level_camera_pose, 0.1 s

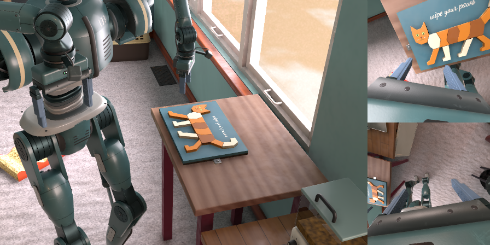R -246 575 879, 0 100 0, -69 0 -72, 110. L 30 912 1594, 0 100 0, -23 0 -97, 80. Base. Camera 1070, 2 56 83, 100 -3 0
R438644470500600500431500428110 L507728649500600500477500403080 B500500500

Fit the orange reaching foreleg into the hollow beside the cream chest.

L508727649500600500477500403080
